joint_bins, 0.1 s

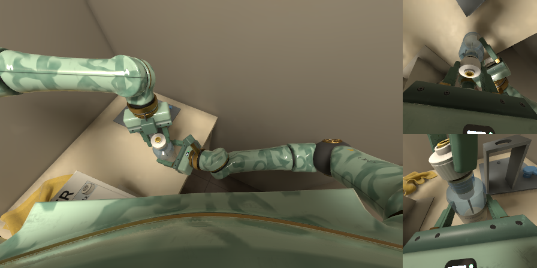R joints 43 24 -96 105 -15 -28 72, 324 118 63, 36 86 -37, 92 -39 0, 68. L joints 90 37 -102 119 121 -93 121, 324 121 156, -24 -4 -97, 20 -98 0, 45. Torso joints 389. Base. Camera 113 -3 587, 47 -2 -88, -4 -100 0

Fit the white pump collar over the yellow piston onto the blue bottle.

128 128 128 128 128 128 128 144 128 128 127 130 124 129 131 88 128 128 128 128
